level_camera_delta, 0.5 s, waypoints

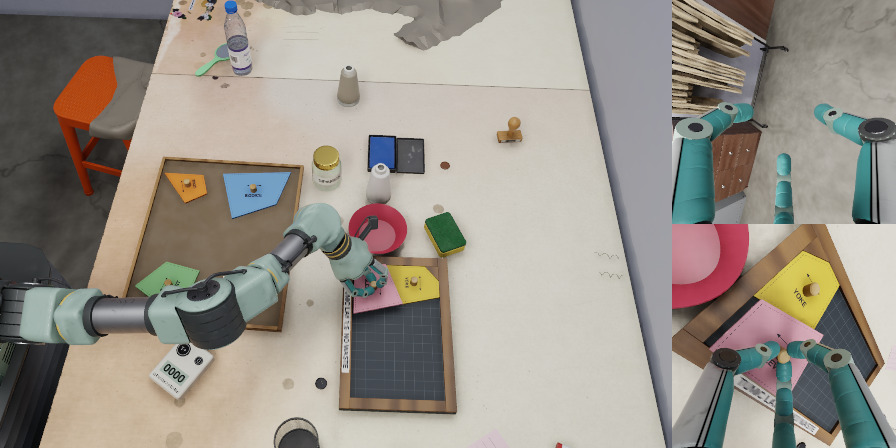R 72 1183 573, 49 87 -10, 26 -25 -93, 11, tips 0 -14 146, 11 6 146, -13 7 147. L -1313 1098 785, -72 61 33, 64 40 66, 73, tips 0 45 146, 39 -22 146, -39 -22 146. Base. Camera 1987, -1 85 52, 100 1 0

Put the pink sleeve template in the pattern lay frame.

R499515501500500500489t500509496i491495495m512490492 L500500500 B500500500
